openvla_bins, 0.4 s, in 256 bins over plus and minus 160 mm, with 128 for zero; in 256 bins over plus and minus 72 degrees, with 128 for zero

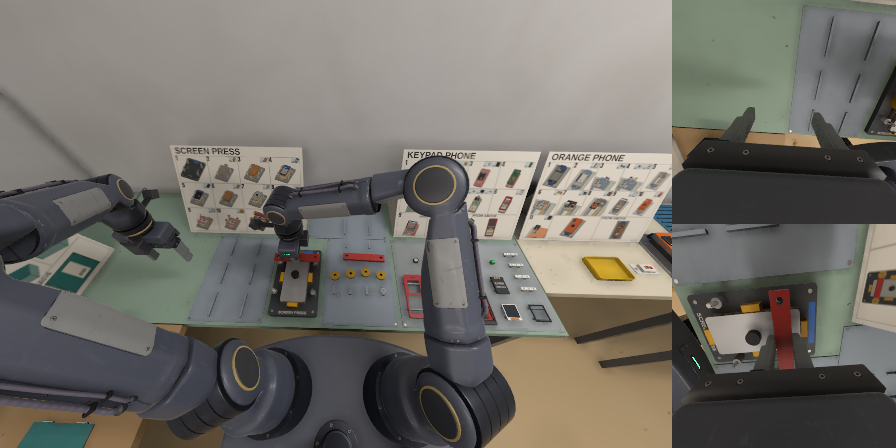R -120 97 677, 0 62 79, 3 -79 62, 23. L -441 85 599, 0 62 78, 100 3 -2, 82. Base. Camera 665, 0 -62 -79

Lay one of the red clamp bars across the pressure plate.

128 135 137 128 128 128 0 128 128 128 128 128 128 191 128 128 128
